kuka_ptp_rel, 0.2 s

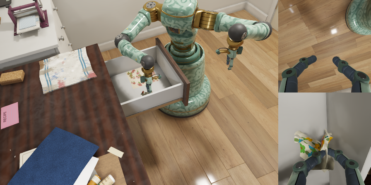R joints 97 20 -78 88 66 -86 21, 537 -7 642, 28 8 -96, 68 68 26, 0, tips 0 -3 97, 0 7 98. L joints 135 74 -89 101 -77 115 -130, 400 330 815, 0 0 -100, -94 -34 0, 22, tips 0 17 97, 0 -16 97. Torso joints 70. Camera 1202 358 1528, -55 -35 -76, -43 90 -10

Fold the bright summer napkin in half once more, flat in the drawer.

R: PTP_REL {A1 -2.10, A2 3.14, A3 1.19, A4 4.95, A5 -4.44, A6 5.90, A7 2.47}
L: GRIP(22.7)
